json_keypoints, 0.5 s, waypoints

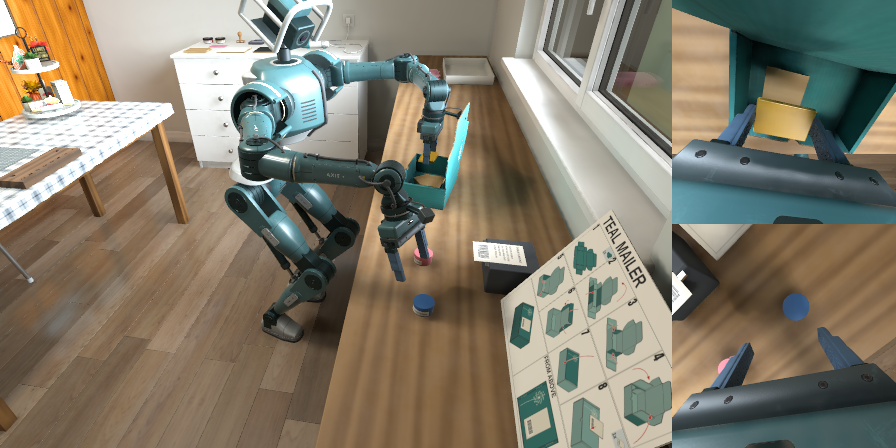R 575 -501 90, 32 -11 -94, -32 -95 0, 90. L 504 44 107, 0 1 -100, -5 -100 -1, 74. Base. Camera 705 -1235 694, -32 76 -56, 93 37 -4
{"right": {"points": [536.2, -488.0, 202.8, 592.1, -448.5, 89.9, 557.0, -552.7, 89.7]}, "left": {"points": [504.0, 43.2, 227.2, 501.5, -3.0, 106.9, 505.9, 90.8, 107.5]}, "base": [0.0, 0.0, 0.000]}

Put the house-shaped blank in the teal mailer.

{"right": {"points": [553.2, -521.3, 194.4, 610.8, -483.3, 81.9, 573.2, -586.6, 81.5]}, "left": {"points": [504.2, 43.4, 227.1, 501.8, 1.9, 106.8, 505.7, 86.2, 107.3]}}
